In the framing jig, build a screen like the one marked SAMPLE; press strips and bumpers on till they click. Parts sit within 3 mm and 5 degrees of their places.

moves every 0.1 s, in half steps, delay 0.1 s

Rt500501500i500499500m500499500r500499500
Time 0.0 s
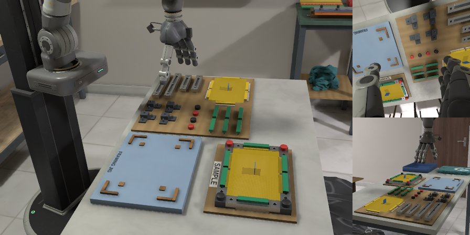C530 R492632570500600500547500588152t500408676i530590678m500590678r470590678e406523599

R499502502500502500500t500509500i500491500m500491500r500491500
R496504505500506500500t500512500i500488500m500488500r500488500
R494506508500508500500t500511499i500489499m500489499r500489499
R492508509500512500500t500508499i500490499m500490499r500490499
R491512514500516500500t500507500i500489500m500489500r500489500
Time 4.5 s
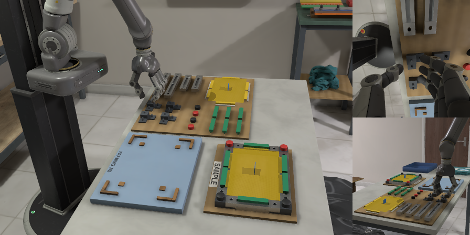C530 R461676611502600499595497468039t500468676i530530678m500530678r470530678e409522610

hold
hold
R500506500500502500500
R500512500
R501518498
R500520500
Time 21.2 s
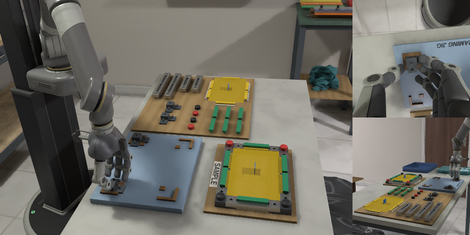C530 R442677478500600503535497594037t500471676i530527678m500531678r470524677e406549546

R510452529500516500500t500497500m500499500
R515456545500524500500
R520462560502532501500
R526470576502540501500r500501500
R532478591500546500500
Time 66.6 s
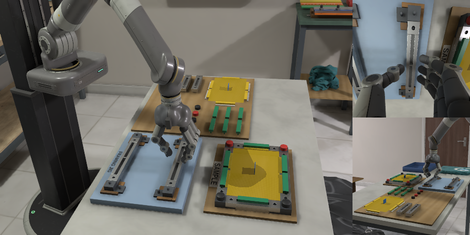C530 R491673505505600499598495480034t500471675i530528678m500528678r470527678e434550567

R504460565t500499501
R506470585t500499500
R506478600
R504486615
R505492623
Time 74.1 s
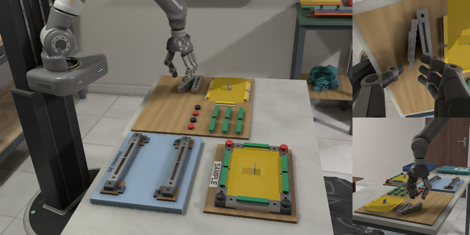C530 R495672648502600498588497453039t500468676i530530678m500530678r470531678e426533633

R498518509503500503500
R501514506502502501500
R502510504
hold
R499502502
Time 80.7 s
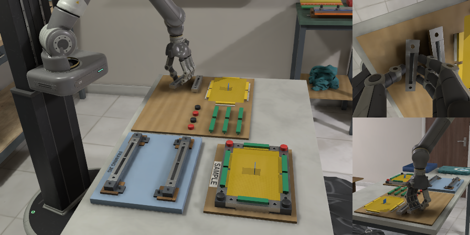C530 R494681662504600498586495449024t500476676i530523678m500523678r470523678e430538642

R496454471499512502500
R494452454499518502500
R491456438499522502500
R488460423499528502500
R486466406497534500500
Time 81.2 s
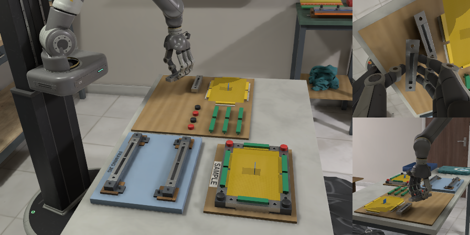C530 R492669650503600497577495436024t500476676i530523678m500523678r470523678e422531636

R485474395497536500500
R484480386499534502500
R482488382499534502500
R482494382499536502500
R484498384497536503500
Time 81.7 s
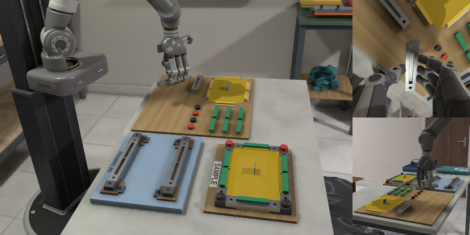C530 R488663620501600495551495414024t500476676i530523678m500523678r470523678e416526626

R484498384497534503500
R482500382499534502500
R482500382499534502500
R484500384499534502500
R484502384499534502500
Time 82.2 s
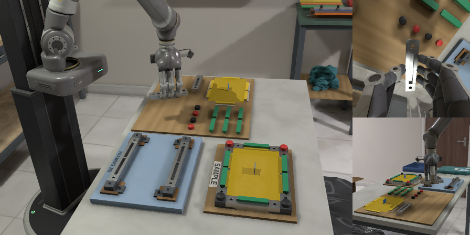C530 R483663587498600495519496402024t500476676i530523678m500523678r470523678e418526617

R481508384499536502500e535516477
R483512385499534502500e541522475
R485520392499530502500e543526466
R486526401499526502500
R487530417499520502500
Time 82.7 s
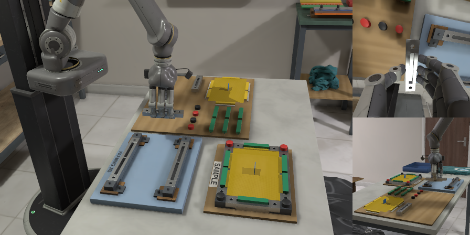C530 R478667556494600497488496401024t500476676i530523678m500523678r470523678e427531608

R490532433497514500500
R492528450
R494522464
R497516482500500500500
R500510497
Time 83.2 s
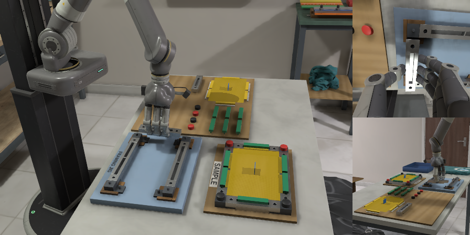C530 R476675541493600496479495402024t500476676i530523678m500523678r470523678e436537600

R502506501
R500504500
R500502500
hold
R499500502
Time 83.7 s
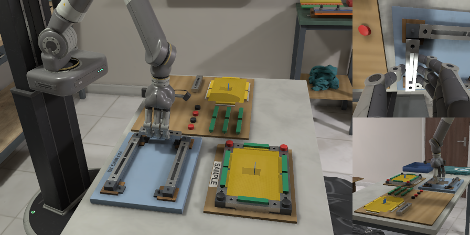C530 R476676541493600496479495402024t500476676i530523678m500523678r470523678e437539599

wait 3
R500500500
R501502498498500499500
R503506500
R502508501
R500506500
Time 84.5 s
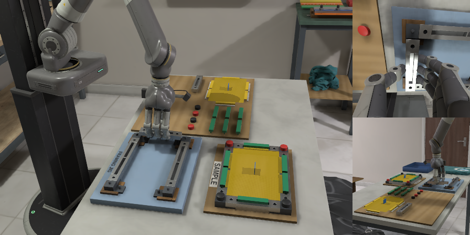C530 R476677541494600496479495402024t500476676i530523678m500523678r470523678e438539599

R501504498498502499500
R501506498500502497500
R500508500500500497500
R497508500499500494500
R497508503498500493500
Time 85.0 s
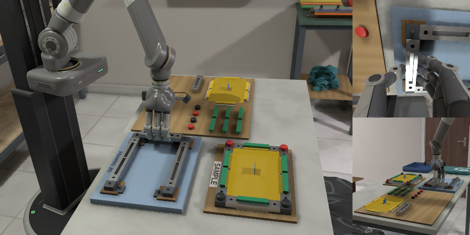C530 R477679540495600495478494403024t500476676i530523678m500523678r470523678e438539598

R497508500
R499510502500500497500
R500510500500500497500
R498506499500500497500
hold
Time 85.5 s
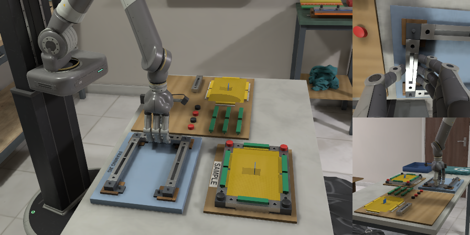C530 R476682541499600494478494403024t500476676i530523678m500523678r470523678e438539597

R500500500
hold
R500500500
hold
R500500500t500511496i500493498m500493498r500494498
R500502500t500501500i500499500m500499500r500499500
Rt500499500i500501500m500501500r500501500
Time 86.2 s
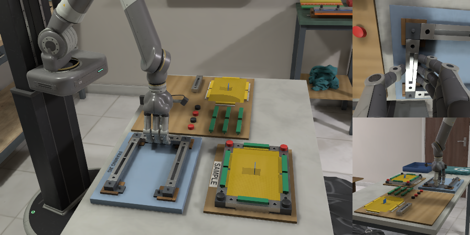C530 R476683541500600494478495403024t500476676i530523678m500523678r470524678e437539596

R500500500t500498500i500503500m500503500r500503500
R500496500t500497500i500504500m500504500r500504500
R500488500t500495500i500506500m500505500r500505500
R500478500i500504500r500503500
R499468502m500502500
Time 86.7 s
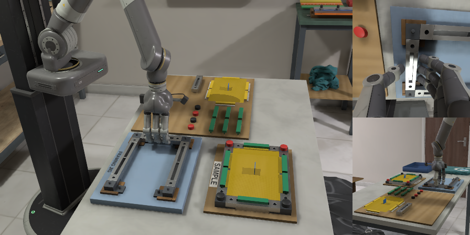C530 R476681541500600494478495403034t500470676i530528679m500528678r470529678e437539597

R501460506500496500500t500498500i500501500m500502500r500501500
R506452518500490500500m500501500
R512452536500484500500t500499500r500501500
R515456551500476500500
R521464566500468503500
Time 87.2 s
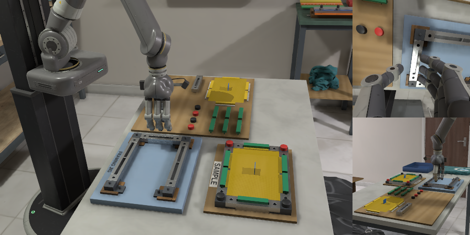C530 R478669546501600494488494401039t500468676i530530679m500530678r470530678e429533602

R525472583500460503500
R530482597500456500500
R534490607500456500500
R535496612502456501500
R536500614502454501500
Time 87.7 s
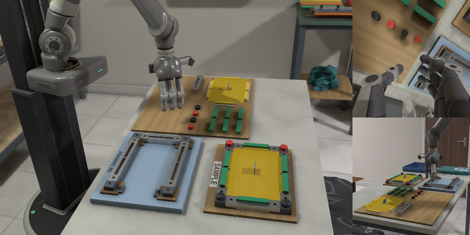C530 R486663572502600494527494404039t500468676i530530679m500530678r470530678e421527610

R536500614502456501500
R534500613502456501500
R536500614500456500500
R537500613501456498500
R534502613503456500500
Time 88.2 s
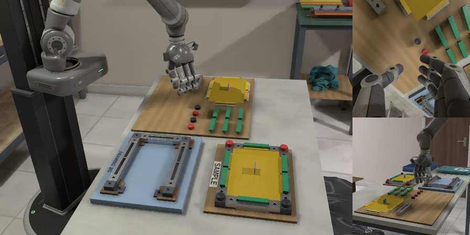C530 R496663604504600495565494424039t500468676i530530679m500530678r470530678e421528618

R534504613502456501500
R536508614500456500500
R537516613500456500500
R534524607503458500500
R531530601503464500500
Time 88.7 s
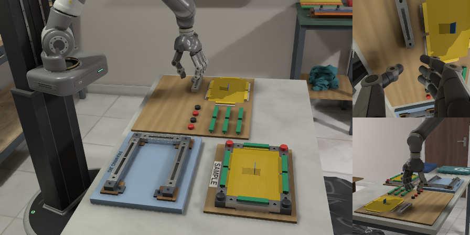C530 R506666636504600497591495458039t500468676i530530679m500530678r470530678e427532627

R527532590501470498500
R523532576501478498500
R520532558501486498500
R513528541
R507520526
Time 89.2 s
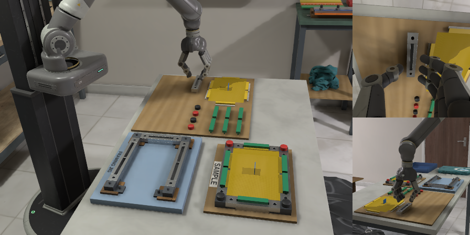C530 R512675657505600499598495479039t500468676i530530679m500530678r470530678e437541635

R504514511e506510515
R503508500
R500504500
R498502499
hold
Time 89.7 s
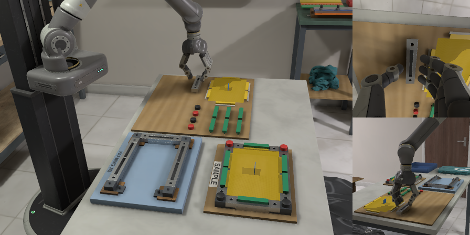C530 R513678659505600499598495479039t500468676i530530679m500530678r470530678e439543638

hold
hold
R501506498
R501512498
R501516498
R500518500
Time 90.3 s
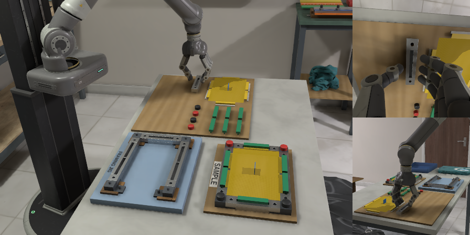C530 R513680659505600499598495479039t500468676i530530679m500530678r470530678e440544639

R500518500
R500518500
R500516500
R500512500t500505500i500495500m500495500r500496500
R500506500t500512500i500488500m500488500r500488500
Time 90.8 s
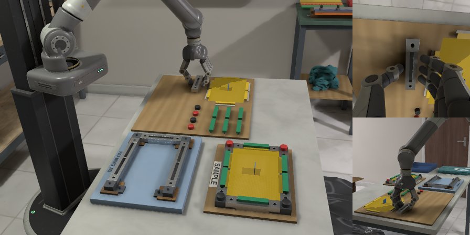C530 R513685659505600499598495479039t500468676i530530679m500530678r470530678e442547639

R500504500t500502500i500498500m500499500r500499500
Rt500507498i500496499m500496499r500497499
Rt500514495i500493497m500494498r500494498
Rt500521492i500488496m500489497r500489497
Rt500520492m500489496
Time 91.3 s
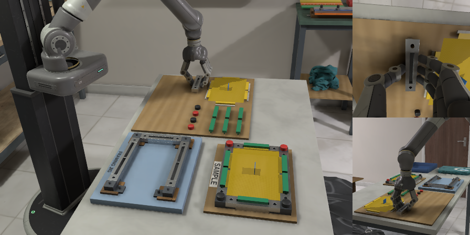C530 R514686659505600499598495479025t500475675i530523678m500524678r470524678e443547639

R500498500t500520492i500488496m500489496r500489497
R500492500
R500484500
R498474499
R500466497
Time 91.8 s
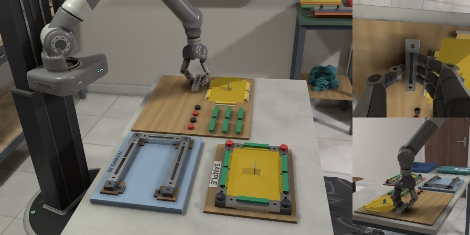C530 R513683659505600499598495479024t500476675i530523678m500523678r470524678e442546639

R496458486499504502500
R491452470499510502500
R486450450500516500500
R482452434500520500500
R476458416499526502500
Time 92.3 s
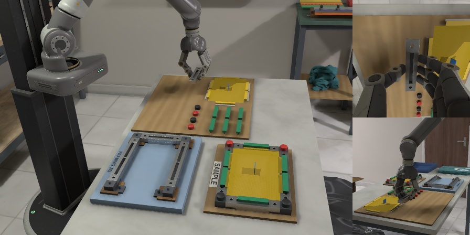C530 R511671651505600498595495470024t500476675i530523678m500523678r470524678e435539635

R473464400499530502500
R469474389499530502500
R468480378499530502500
R466488377499530502500
R465492376499532502500
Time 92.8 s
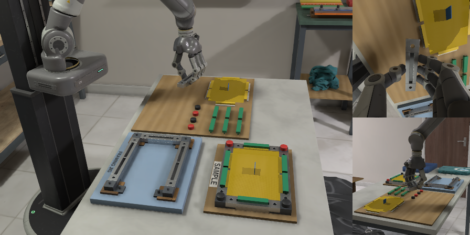C530 R503663621504600497583495445024t500476675i530523678m500523678r470524678e426531624

R465496376497532503500
R466498377497530503500
R466500377499530502500
R466500374497530500500
R466500374497530500500
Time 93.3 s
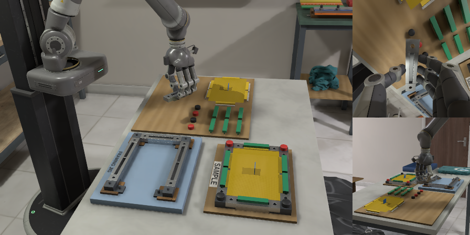C530 R493663586501600495563496423024t500476675i530523678m500523678r470524678e423528614

R466500377499532502500
R465498376499532502500
R465498376499530502500
R466500377499530502500
R466500377499530502500
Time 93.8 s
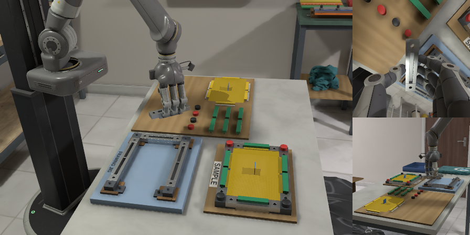C530 R484663552498600495538496407024t500476675i530523678m500523678r470524678e425530603

R468500375497530500500e526522459
R465498376497530500500
R466500377499532502500
R465502376499532502500
R466508374499530502500
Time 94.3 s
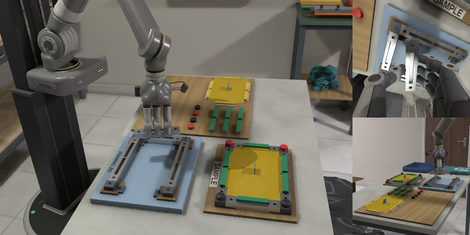C530 R474663517495600495508496400024t500476675i530523678m500523678r470524678e432537590

R466512377499528502500
R467520385497526500500
R471526396498524499500
R476530413498518499500
R481532428497512500500
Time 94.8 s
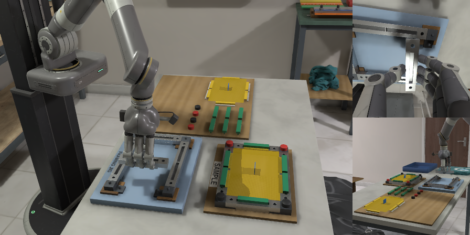C530 R465668485493600497483496402024t500476675i530523678m500523678r470524678e438550570

R486528447t500519493r500488496
R491522464
R494516482
R498510496
R502506501
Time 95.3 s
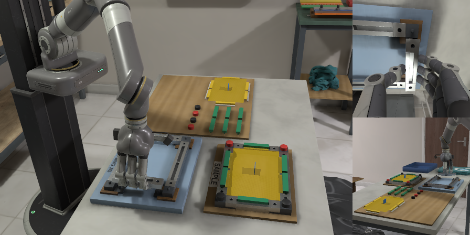C530 R462675474493600497480495402024t500476675i530523678m500523678r470523678e439560559

R502504501
hold
hold
hold
R500502500
R499508502
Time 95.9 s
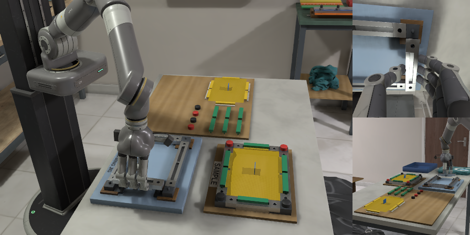C530 R462676474493600496480495402024t500476675i530523678m500523678r470523678e439560559

R499510502498502499500
R499508502
R499506502
R500506500
R503506500
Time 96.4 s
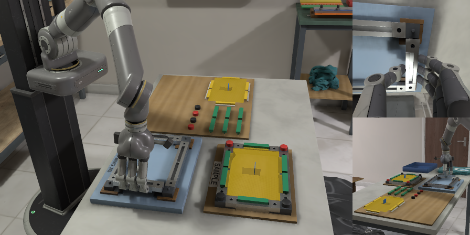C530 R462678475494600495479494402024t500476675i530523678m500523678r470523678e439561559

R502508501500500497500
R499508502499500494500
R497508500498500493500
R497510500499500494500
R497510500498500496500
